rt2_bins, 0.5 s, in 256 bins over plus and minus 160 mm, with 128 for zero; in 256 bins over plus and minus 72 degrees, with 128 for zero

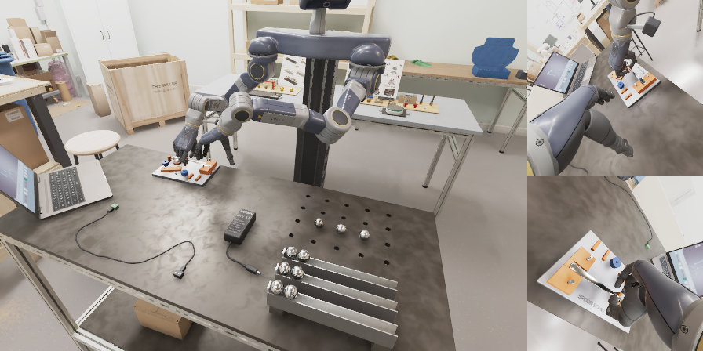R 430 -388 42, -9 -21 -97, 99 8 -11, 6, tips 17 31 107, 18 63 108, 6 43 73, -10 41 65, -22 40 58. L 515 -186 148, 0 0 -100, 4 100 0, 96, tips 15 12 123, 21 -106 124, 4 -106 125, -13 -107 122, -28 -104 102. Base. Camera 1225 306 645, -76 -34 -56, -41 91 1

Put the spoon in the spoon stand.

0 129 128 165 128 128 128 237 128 128 128 128 128 128 128 128 128 128 128 128 128 127 130 128 128 128 128 128 128 0 128 128 128 128 128 128 128 128 128 128 128 128 128 128 128 128 128 128
